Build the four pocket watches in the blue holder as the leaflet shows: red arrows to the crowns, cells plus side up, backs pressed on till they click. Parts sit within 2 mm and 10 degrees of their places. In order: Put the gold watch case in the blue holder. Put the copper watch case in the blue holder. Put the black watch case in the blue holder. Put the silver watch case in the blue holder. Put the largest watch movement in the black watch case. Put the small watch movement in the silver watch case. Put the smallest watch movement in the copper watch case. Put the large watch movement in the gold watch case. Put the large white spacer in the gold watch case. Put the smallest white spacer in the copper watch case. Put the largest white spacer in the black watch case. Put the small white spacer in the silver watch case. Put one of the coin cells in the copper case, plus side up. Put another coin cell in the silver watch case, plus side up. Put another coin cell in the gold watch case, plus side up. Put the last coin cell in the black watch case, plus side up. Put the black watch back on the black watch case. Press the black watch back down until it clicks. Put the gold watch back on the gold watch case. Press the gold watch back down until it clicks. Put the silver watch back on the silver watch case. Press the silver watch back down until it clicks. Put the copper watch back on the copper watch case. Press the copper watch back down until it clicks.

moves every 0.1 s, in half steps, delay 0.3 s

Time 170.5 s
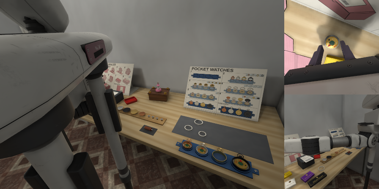C526 R379633550500600500600500500049e370570460

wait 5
R502506499
R502514499
R500518500
R500518500
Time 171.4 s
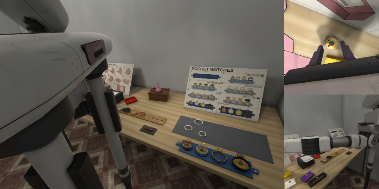C526 R379633550500600500600500500049e370570460

R500516500
R500512500500500500486
hold
hold
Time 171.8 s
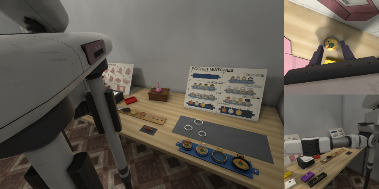C526 R379636550500600500600500500049e370572460

hold
hold
hold
hold
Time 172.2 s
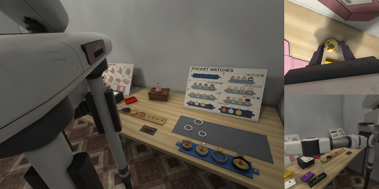C526 R379637550500600500600500500042e370573460

hold
R500486500
R502468499
R504446494500502500500
R511430483500504500500
R528418460500510500500
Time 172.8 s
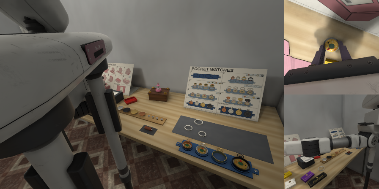C526 R379635550500600500600500500039e370571460

R545420434498516501500
R561430413497522499500
R572442402497528499500
R576454396497534499500
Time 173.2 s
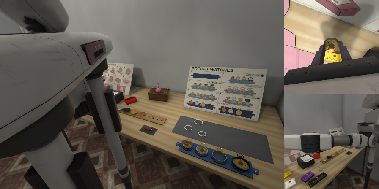C526 R383621544500600501600500495039e362562455

R580460395497540499500e464480460
R583470396499546498500
R587480397497548499500
R592488397497548499500
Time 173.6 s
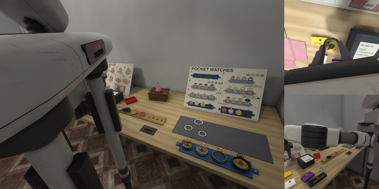C526 R398609524499600500597501474039e353554445

R592494399497548499500
R593500401499550498500
R595504400499550498500
R597510401497550499500
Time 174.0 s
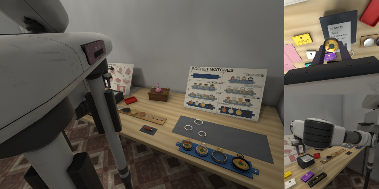C526 R416605503499600501583501444039e350552442

R598512403497548499500
R598516403497548499500
R596516404499548498500
R596516404499548498500
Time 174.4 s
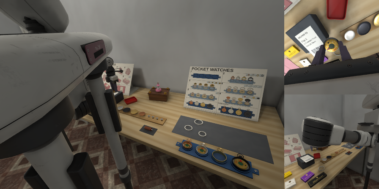C526 R435606483500600500558500418039e355552446

R595516406500548500500
R595518406498548501500
R594516405497548499500
R594516403499548498500
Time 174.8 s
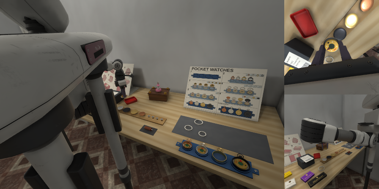C526 R455610463500600500527500404039e368551456

R594514403499550498500e623508543
R594514405500548500500e636508536
R592514405500548500500
R592512403499548498500
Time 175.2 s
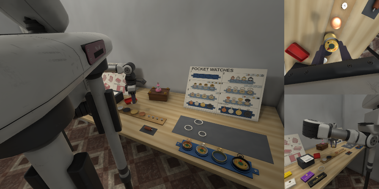C526 R475613443500600500492500400039e392552466

R591512401499548498500
R591512401499548498500
R592512403500548500500
R592510403500546500500
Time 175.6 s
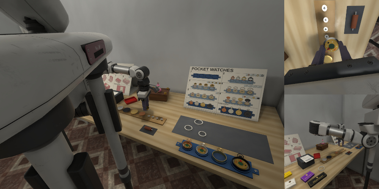C526 R495616423500600500458500409039e422553469

R591510401499544498500
R590508400499540498500
R591508401499536498500
R591508401499528498500
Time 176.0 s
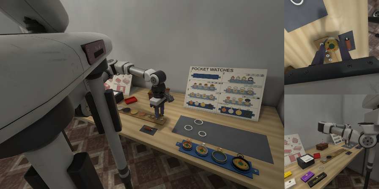C526 R514618403499600501430500429039e452554462

R591508401499522498500
R591510401500516500500
R593510401499510498500
R594510403499504498500
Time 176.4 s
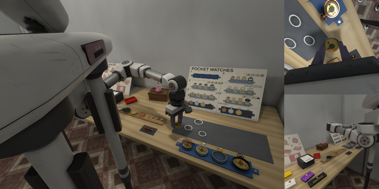C526 R533620382500600500415500447039e476557446

R591510406
R581514414
R569520427
R549524454
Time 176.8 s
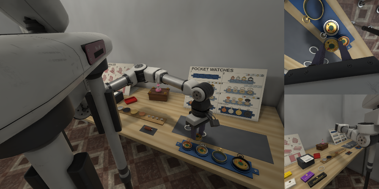C526 R552622361499600500412499453039e493560424

R528524477
R511516494
hold
R501500502
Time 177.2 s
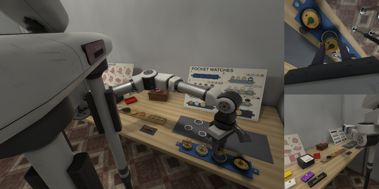C526 R564627347499600500412500453039e500564409

hold
R501500502
hold
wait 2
R500506500
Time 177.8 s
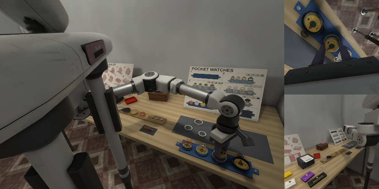C526 R565628347500600500412500453039e500565409

R500512500
R500516500
R500514500
R500514500
R500512500
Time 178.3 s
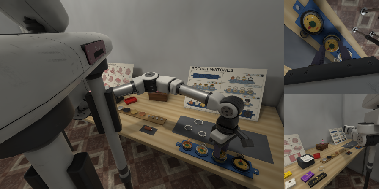C526 R565630347500600500412500453039e500566409

R498508501
R498504501500500500510
R500502500500500500505
hold
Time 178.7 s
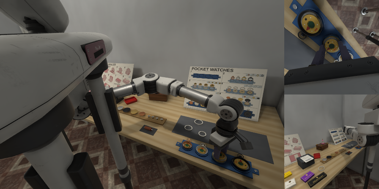C526 R565633347500600500412500453039e500567409

hold
hold
hold
hold
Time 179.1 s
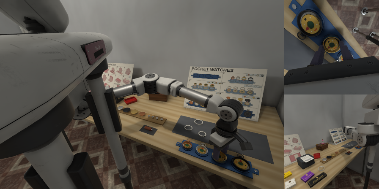C526 R565633347500600500412500453044e500567409

hold
R497500499
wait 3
R502486499
R501472504
R501464530
R502466561500500500514
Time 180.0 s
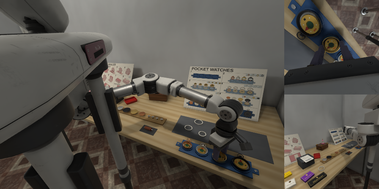C526 R565633347500600500412500453044e500567409

R504478597
R505490620
R503498633
R505500637
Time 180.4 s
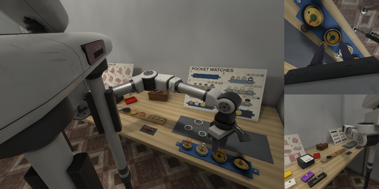C526 R565626355500600500412500453044e497563417

R505502637
R504504635
R504516623
R504528601
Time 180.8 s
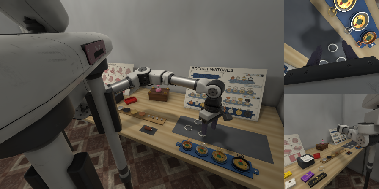C526 R566625383500600500412500453058e489563433

R502536561
R502534527
R500522506
R500508500
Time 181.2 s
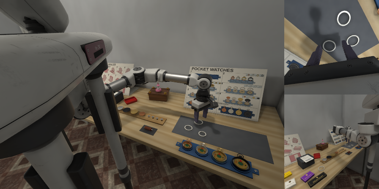C526 R567629407500600499412500453058e483566440

hold
hold
hold
R503506501
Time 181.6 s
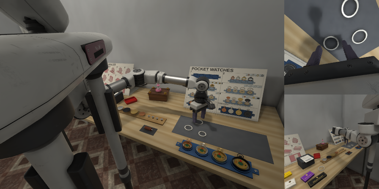C526 R567633408500600500412500453058e483567441

R503512503
R503518501
R502518499
R500514500
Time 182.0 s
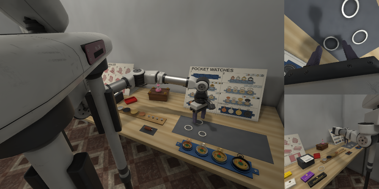C526 R567634408500600500412500453058e483568440

R500510500500500500487
hold
hold
hold
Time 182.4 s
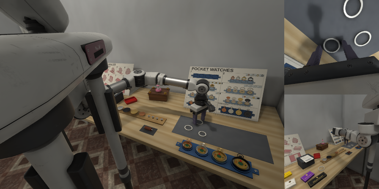C526 R567637409500600500412500453058e483569440

hold
hold
R500486500
R501468497
R500446483
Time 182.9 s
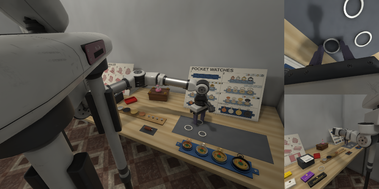C526 R567637408500600500412500453048e483569440

R498436460
R497446420
R496468386
R494488365
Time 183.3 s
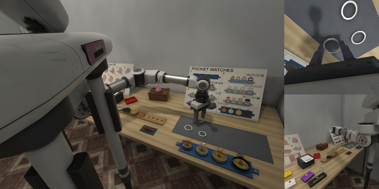C526 R567628405500600500412500453048e484564439

R494496359
R495500357
R494502359
R494506372
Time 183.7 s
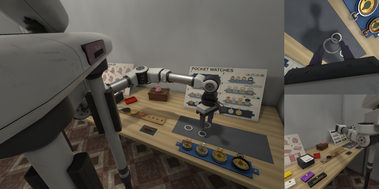C526 R566624379500600500412500453048e491562428

R497512390
R498522426
R499528462
R500520489
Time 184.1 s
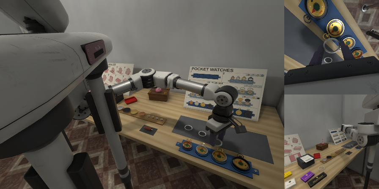C526 R565625352500600500412500453048e499562412

hold
R500500500
hold
hold
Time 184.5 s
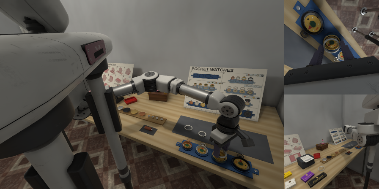C526 R565629347500600500412500453048e500565409

hold
R500506500
R501510502
R501514502
R500514500
R500514500
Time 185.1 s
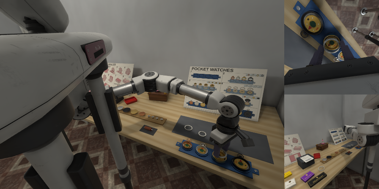C526 R565629347500600500412500453048e500565409

R500512500
R500510500
R500506500500500500505
hold
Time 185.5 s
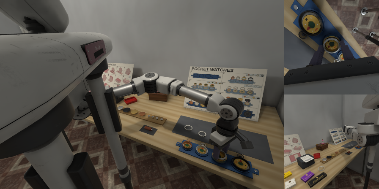C526 R565632347500600500412500453048e500566409

hold
hold
hold
hold
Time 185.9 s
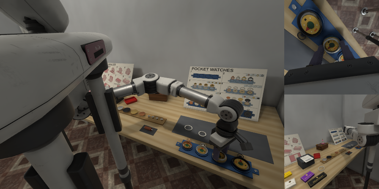C526 R565633347500600500412500453048e500567409

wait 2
R500488500
R499476503
R499468520
R497468542500500500496
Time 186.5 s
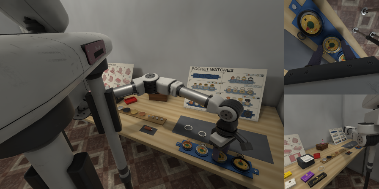C526 R565632347500600500412500453053e500566409

R495474572
R494486596
R491498612
R490506615
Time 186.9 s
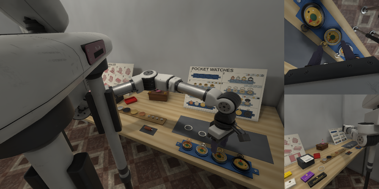C526 R564626355500600500412500453048e498563416

R492518599
R495528577
R495534544
R499530520
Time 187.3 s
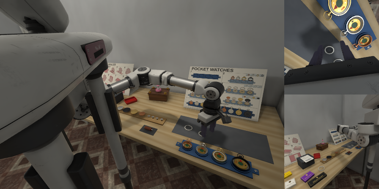C526 R563627378500600500412500453049e490563431

R500518504
hold
hold
hold
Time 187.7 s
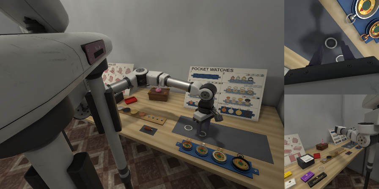C526 R562633384500600500412500453049e488566434

hold
R502506499
R503514501
R503518501
R500518500
R500514500
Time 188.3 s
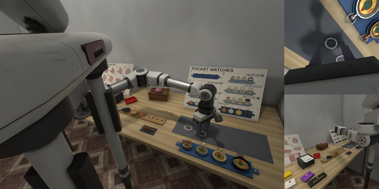C526 R562634384500600500412500453049e488566434

R500510500500500500486
hold
hold
hold
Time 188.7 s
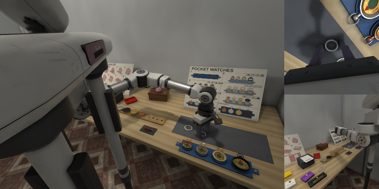C526 R562637384500600500412500453049e488568434

hold
hold
hold
hold
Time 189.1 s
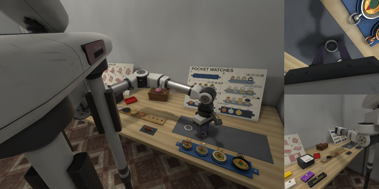C526 R562637384500600500412500453037e488568434

R500486500
R497468499
R486448490e492478507
R466440477e489472511
R434452455e485474516
R408472437e482478520
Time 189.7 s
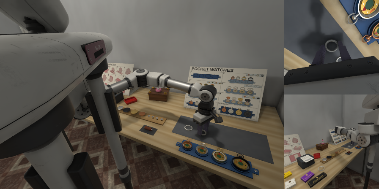C526 R561631383500600500412500453037e488565434

R401494430e486482514
R410508438e492490507
R437518458e500502500
R466524477
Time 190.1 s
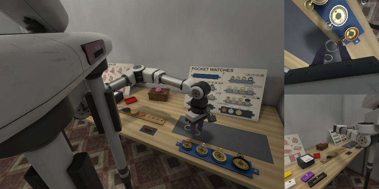C526 R545625372501600500412501453037e484560438

R488520492
hold
hold
R500500500
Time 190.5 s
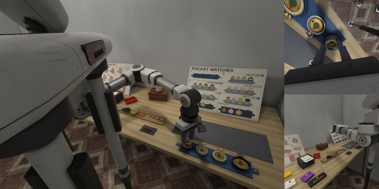C526 R536629366500600500412500453037e484561438

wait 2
R500504500
R499510498
R501514497
R502514499
R500514500
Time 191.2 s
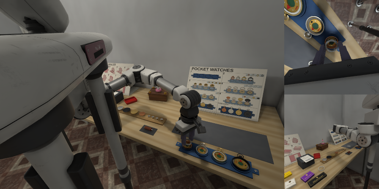C526 R536629366500600500412500453037e484562438

R498512501
R500508500
R500506500500500500505
hold
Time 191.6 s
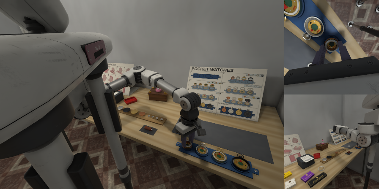C526 R536632365500600500412500453037e484563438

hold
hold
hold
hold
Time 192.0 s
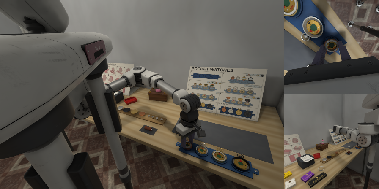C526 R536633365500600500412500453038e484563438

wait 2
R500484500
R497470503
R481462522
R462464546500500500521
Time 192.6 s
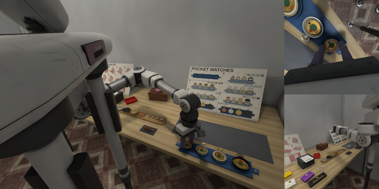C526 R536633365500600500412500453042e484563438

R440476572
R421492592500502500500
R410500602501506502500
R408502603501510502500
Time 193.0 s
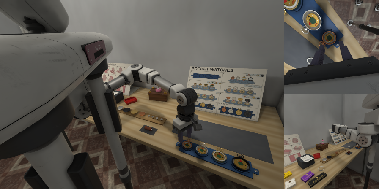C526 R531626372500600500412500453042e476559446

R407502604500512500500
R405502604500514500500
R404502603501514502500e352510549
R403502599501516502500
